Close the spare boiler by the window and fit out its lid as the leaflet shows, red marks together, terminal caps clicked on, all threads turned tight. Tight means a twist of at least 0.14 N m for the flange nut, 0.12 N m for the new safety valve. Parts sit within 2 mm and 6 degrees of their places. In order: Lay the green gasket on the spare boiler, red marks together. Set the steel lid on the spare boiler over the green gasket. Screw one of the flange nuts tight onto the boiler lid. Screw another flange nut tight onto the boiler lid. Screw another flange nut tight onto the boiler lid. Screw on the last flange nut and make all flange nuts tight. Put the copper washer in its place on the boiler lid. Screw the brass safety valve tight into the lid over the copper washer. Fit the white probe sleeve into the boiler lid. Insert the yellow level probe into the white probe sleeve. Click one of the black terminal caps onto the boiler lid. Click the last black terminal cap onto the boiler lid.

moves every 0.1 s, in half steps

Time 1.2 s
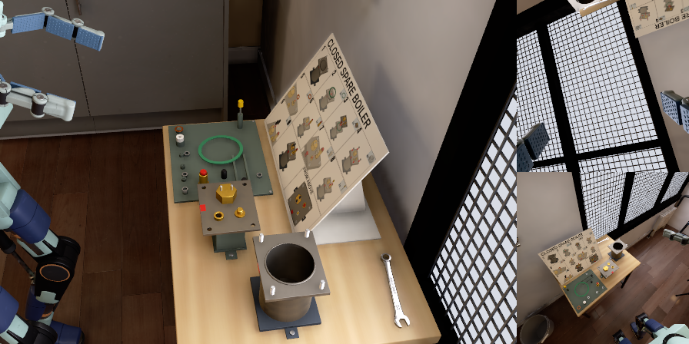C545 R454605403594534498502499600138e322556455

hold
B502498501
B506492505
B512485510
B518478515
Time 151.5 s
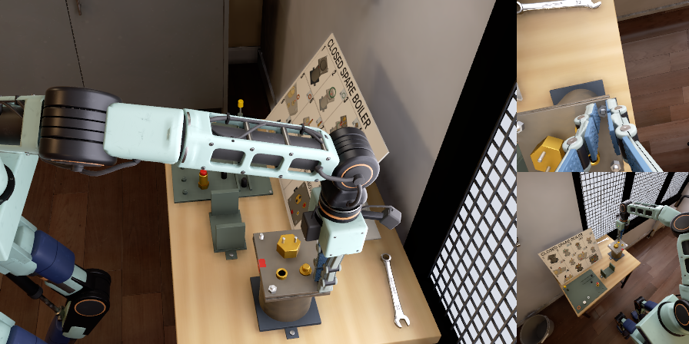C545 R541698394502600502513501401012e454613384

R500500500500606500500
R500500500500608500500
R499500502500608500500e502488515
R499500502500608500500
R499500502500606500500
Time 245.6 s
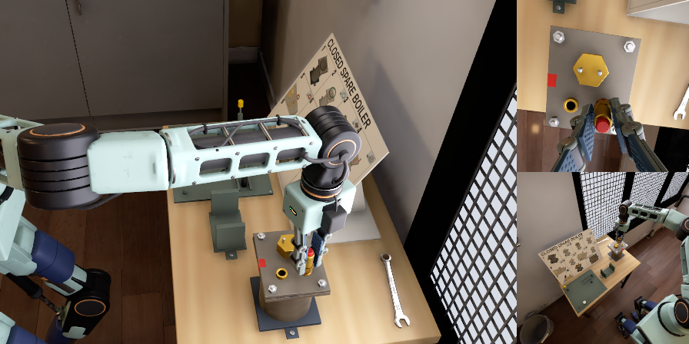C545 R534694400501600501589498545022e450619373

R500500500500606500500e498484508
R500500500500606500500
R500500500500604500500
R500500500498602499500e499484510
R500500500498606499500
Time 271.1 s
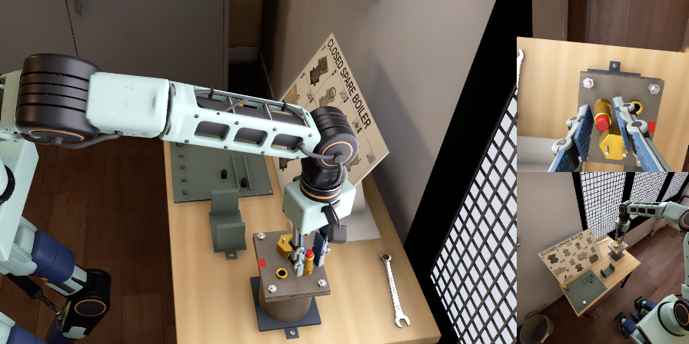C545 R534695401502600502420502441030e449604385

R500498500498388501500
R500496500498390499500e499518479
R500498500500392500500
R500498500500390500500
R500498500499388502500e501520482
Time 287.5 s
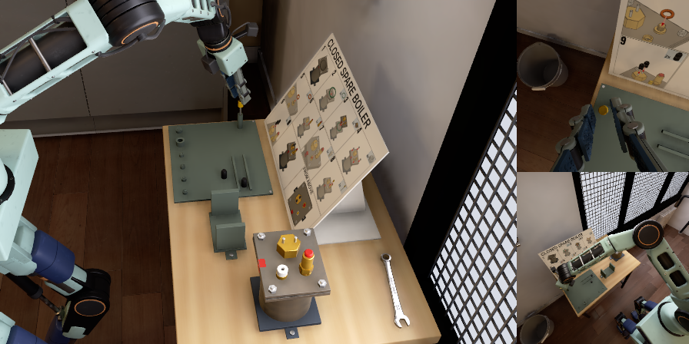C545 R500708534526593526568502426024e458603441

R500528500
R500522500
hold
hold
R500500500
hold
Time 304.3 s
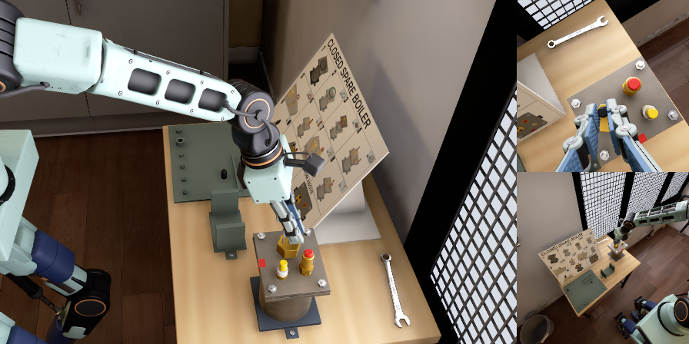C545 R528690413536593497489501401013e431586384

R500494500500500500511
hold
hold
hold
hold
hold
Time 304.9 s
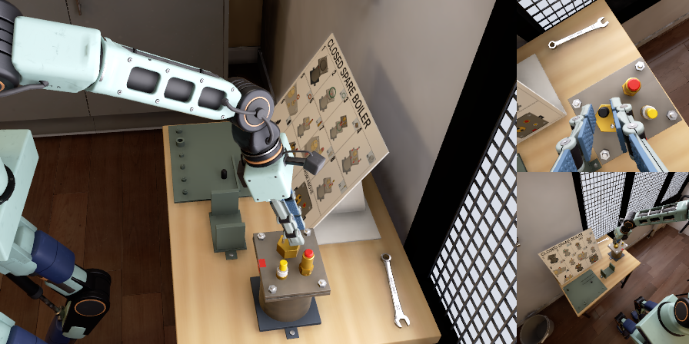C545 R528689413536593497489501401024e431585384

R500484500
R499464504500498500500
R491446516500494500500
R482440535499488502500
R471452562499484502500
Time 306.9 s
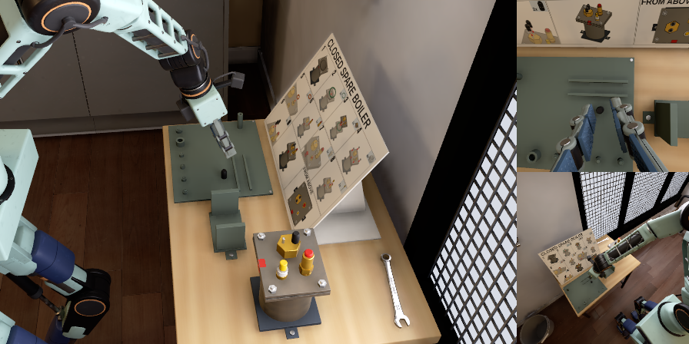C545 R493709487530594516545501411024e445585417

R491570516502488499500
R496548505
R501522498500498500500
hold
hold
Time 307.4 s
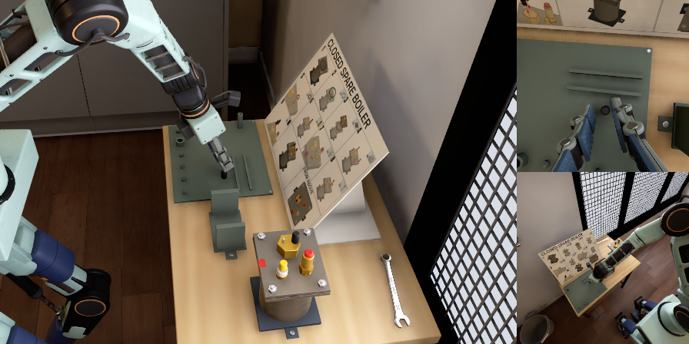C545 R492721489530594518550501413024e451591421

hold
hold
R500508500
R501516498
R502524501
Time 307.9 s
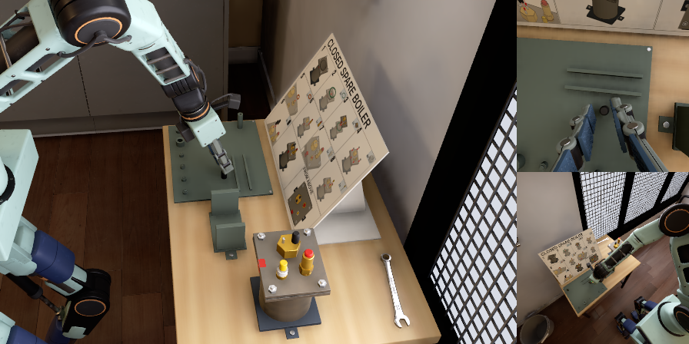C545 R492723489530594518550501413024e451592421

R502528501
R500526500
R500520500
R500512500
hold
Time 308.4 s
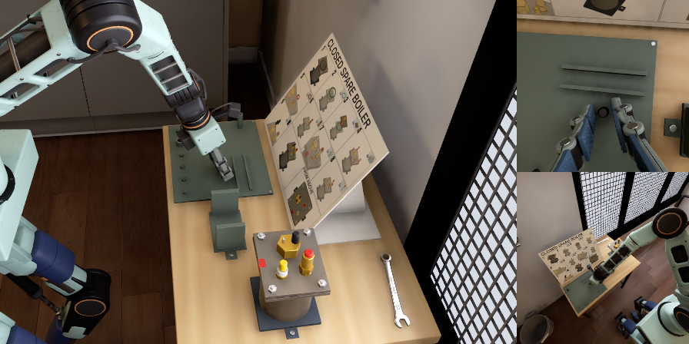C545 R492728489530594518550501413024e455595423

hold
hold
hold
R500500500500500500476
hold
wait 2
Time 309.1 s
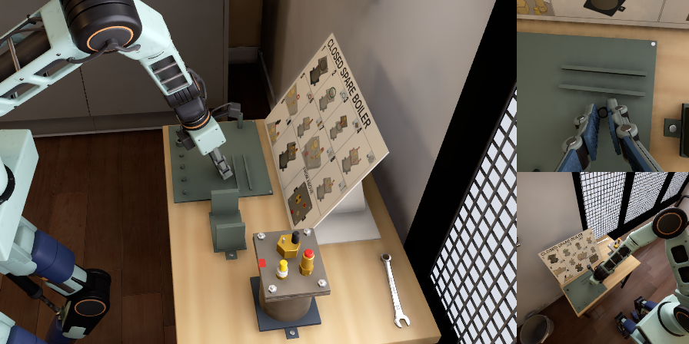C545 R492728489530594518550501413013e455595423

hold
hold
hold
hold
R500482500
R501462498
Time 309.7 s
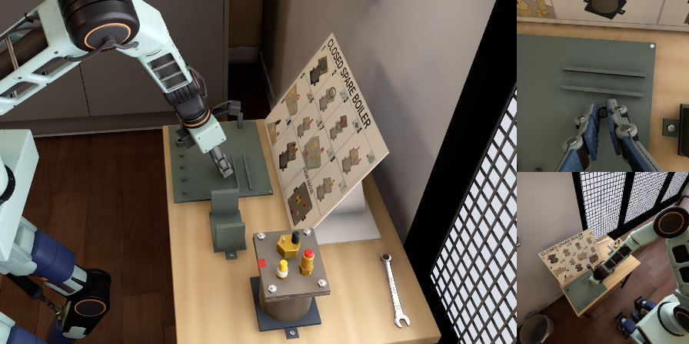C545 R492727489530594518550501413013e454594423

R502444492500504500500e470466479
R507430483500508500500e463460469
R514420462499510502500e454456454
R522418442499512502500e449458445
R530420427499514502500e446464438
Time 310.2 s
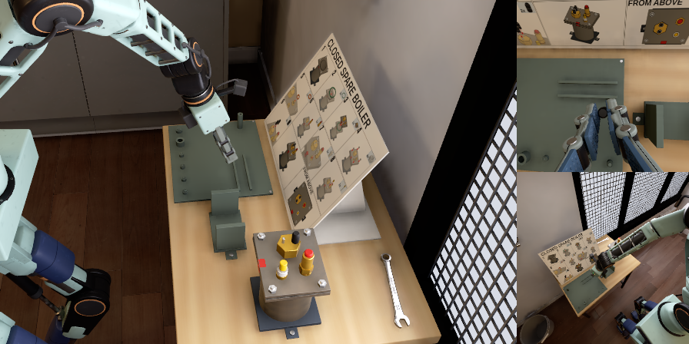C545 R495707481531594516544501410013e442583413

R532430422500514500500e450472439
R535436416500514500500e454478442
R537438411500516500500e455484446
R537444411499514502500e458490449
R538446407498514499500e463494455
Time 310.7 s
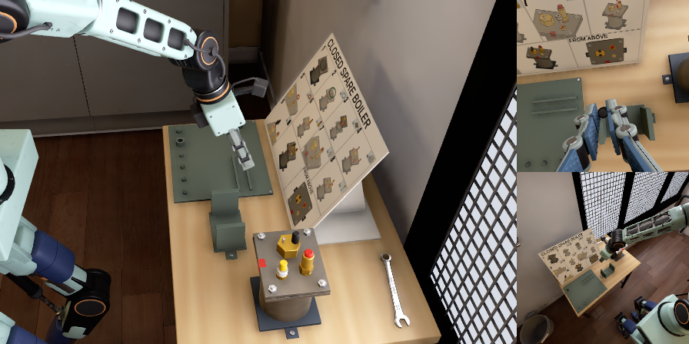C545 R505688455532594511530501405013e429577398

R538452405498514499500
R538456405500516500500
R539462403500516500500
R539466401498514499500e483508464
R541478401498514499500e492516462
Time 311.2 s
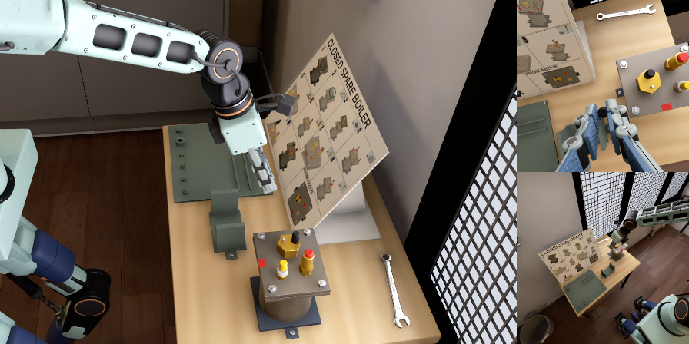C545 R516677429534594506517500401013e421578387

R541490401499514498500e496516468
R534512414501514498500e505518474
R526532435499512498500e514518481
R516542465498508499500e515516492
R505536489e515510500
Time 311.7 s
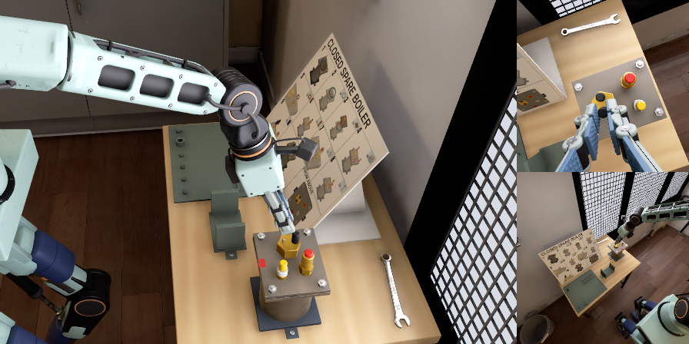C545 R523682412535594503507500400013e423583380

R500522500
hold
hold
hold
R498508499
R498516499
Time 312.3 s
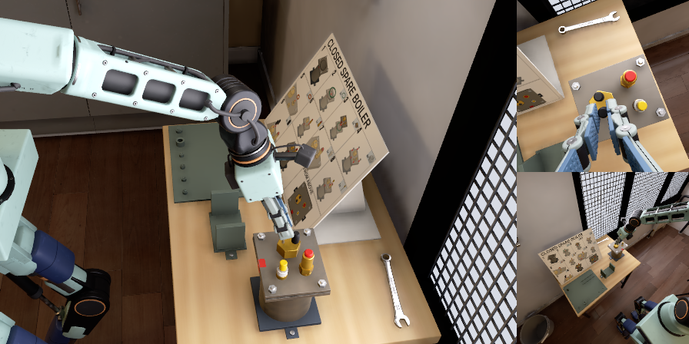C545 R523686412535594502507500400013e425584380

R499522502
R499524502
R500526500
R500522500
R500518500
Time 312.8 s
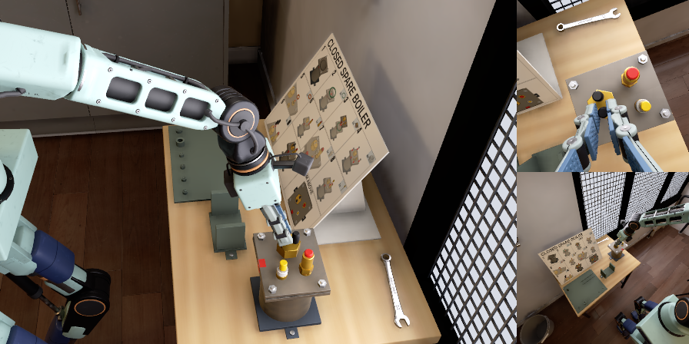C545 R523690412536593502507500400013e427585380

hold
hold
R500506500
R500498500
R500494500
hold
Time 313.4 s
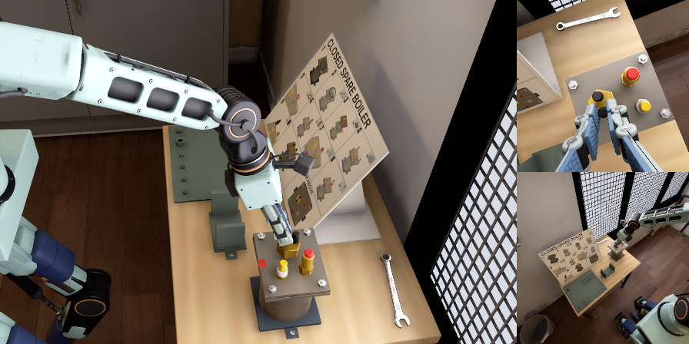C545 R523690412535594503507500400013e426585380

hold
R500494500501500498511
hold
hold
hold
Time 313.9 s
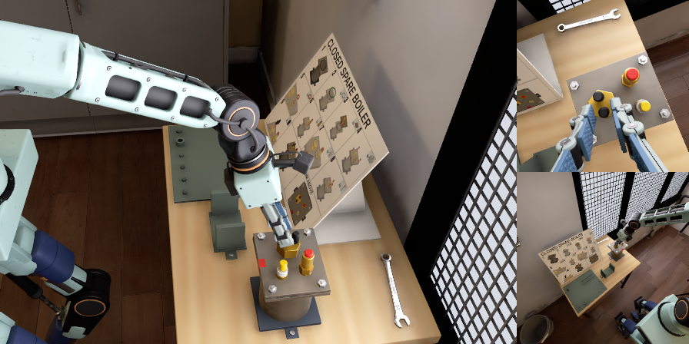C545 R523689412536593503507500400024e426584380

hold
hold
R500488500
R498470499500500500506e490494499
R494448500e477486500
R487432503499500502530e467478506
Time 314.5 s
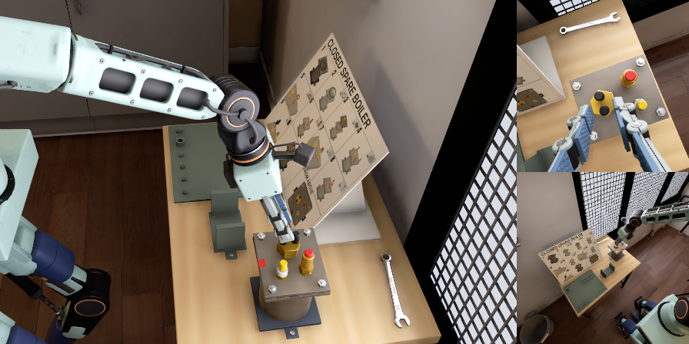C545 R522683412536593503507500400030e423582380

R470422504e449466511
R451424503500500500535e434460515
R441436505e429462516
R440450507e431466517
R453468506e449476513
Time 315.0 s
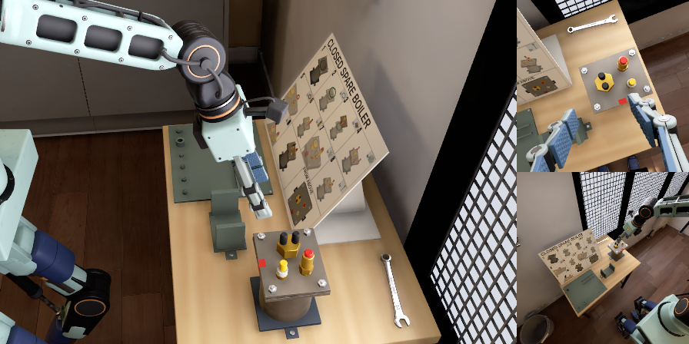C545 R510665413536593502507499400070e406572385

R466482503499500502500e466486509
R483494502
R496498501
hold
hold
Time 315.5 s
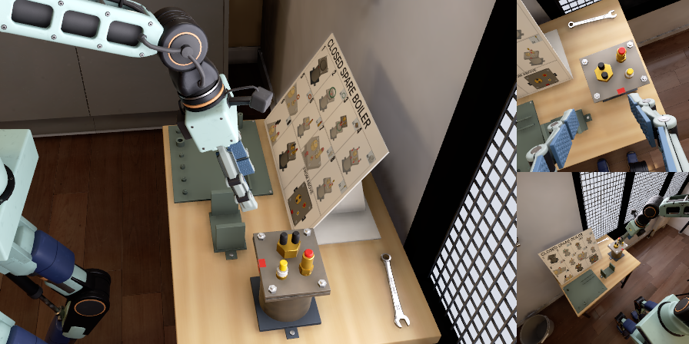C545 R505662414535594502507499400070e401571386

hold
hold
hold
hold
hold
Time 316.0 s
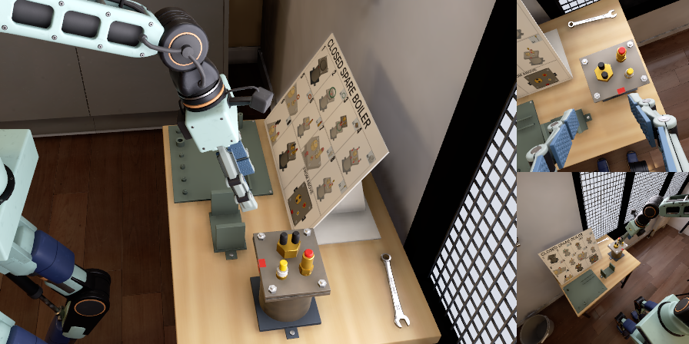C545 R505662414535594502507499400070e401571386

hold
hold
hold
hold
hold
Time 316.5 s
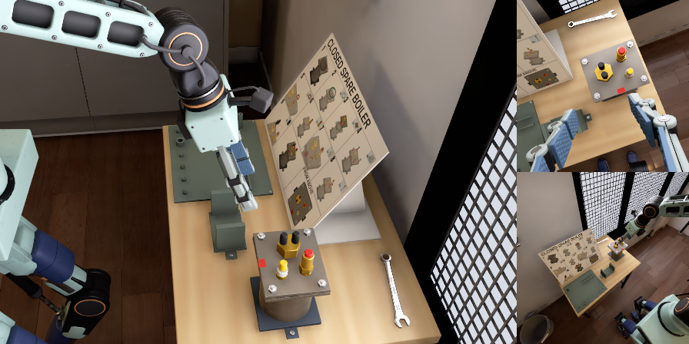C545 R505662414535594502507499400070e401571386

done
